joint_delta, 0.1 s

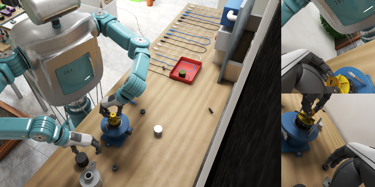R joints 104 60 -97 107 92 -48 -4, 531 -216 113, 0 0 -100, 65 76 0, 67, tips 15 6 124, 21 88 126, 4 88 125. L joints 97 2 -76 56 116 -95 -82, 491 -40 154, 0 -1 -100, 76 65 -1, 23, tips 15 -27 124, 21 -65 126, 4 -65 125. Torso joints 230. Camera 1016 -354 920, -50 46 -73, 70 71 -3

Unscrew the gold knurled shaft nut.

R501498500501498499504500t500500500i500500500m500500500 L542456429420561453374498t500501500i500501500m500505500
